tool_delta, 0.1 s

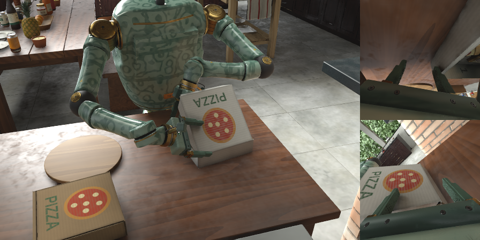R 58 610 870, 85 37 38, 18 47 -86, 104. L -35 673 1107, -37 85 -36, 40 -21 -89, 64. Base. Camera 718, -2 53 85, 100 3 0

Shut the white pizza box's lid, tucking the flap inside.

R492496502501499503501 L499499499500500500501
